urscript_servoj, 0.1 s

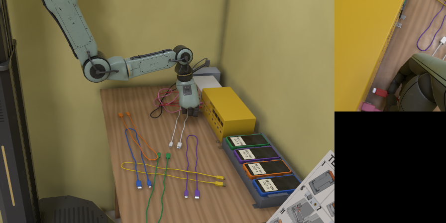R joints -5 15 85 -8 -91 108, 629 44 30, 27 48 -83, -10 -85 -52, 0, tips 21 46 129, 25 64 131, 8 52 84, -13 49 75. Torso joints 730. Base. Camera 158 -1333 830, 22 84 -49, 97 -22 5
servoj([-0.0899, 0.2553, 1.4838, -0.1425, -1.5899, 1.8841])
rq_move(255)
set_thumb([0.021, 0.046, 0.129])
set_index([0.025, 0.064, 0.131])
set_middle([0.008, 0.052, 0.084])
set_ring([-0.013, 0.049, 0.075])
set_torso([0.730])
set_base([0.000, 0.000, 0.0000])

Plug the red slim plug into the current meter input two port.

servoj([-0.0988, 0.3419, 1.3915, -0.1624, -1.7135, 1.8799])
set_thumb([0.023, 0.050, 0.127])
set_index([0.025, 0.061, 0.129])
set_ring([-0.013, 0.049, 0.074])
set_base([0.000, 0.000, -0.0006])
